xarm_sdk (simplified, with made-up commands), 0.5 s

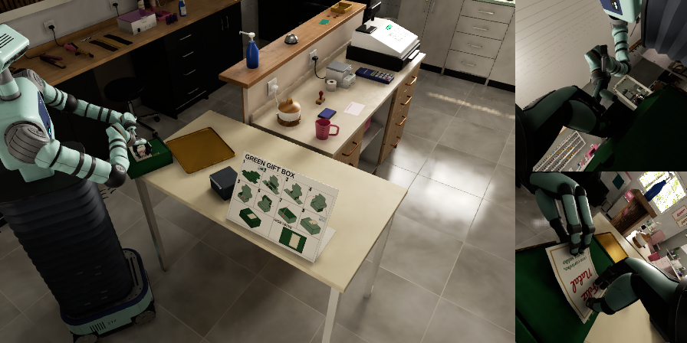R 389 77 952, -1 0 -100, 94 34 -1, 26, tips 12 20 104, 17 58 106, 3 59 105. L 375 154 968, 13 -84 -53, 2 54 -84, 0, tips 13 -35 104, 17 -44 104, 3 -43 105. Base. Camera 303 -1510 2113, 30 70 -65, 91 -41 -2
right.set_servo_cartesian([388.8, 77.5, 952.4, -179.7, 0.0, 109.7])
right.set_gripper_position(277)
right.move_thumb(12.3, 19.5, 104.4)
right.move_index(17.3, 58.2, 105.6)
right.move_middle(3.2, 58.7, 105.1)
left.set_servo_cartesian([375.1, 154.2, 968.3, -122.1, 4.7, -174.3])
left.set_gripper_position(0)
left.move_thumb(12.6, -35.2, 104.0)
left.move_index(17.4, -44.5, 104.3)
left.move_middle(3.4, -43.3, 105.2)
base.move(0.0, 0.0, 0.0)

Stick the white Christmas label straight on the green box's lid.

right.set_servo_cartesian([388.3, 77.2, 944.5, -179.8, -0.1, 109.7])
right.move_thumb(12.3, 20.0, 103.8)
right.move_index(17.8, 58.7, 105.6)
right.move_middle(3.3, 58.2, 105.8)
left.set_servo_cartesian([375.1, 154.5, 968.2, -122.1, 4.7, -174.3])
left.move_thumb(13.5, -43.1, 100.3)
left.move_index(17.5, -39.3, 102.9)
left.move_middle(4.1, -38.8, 102.3)
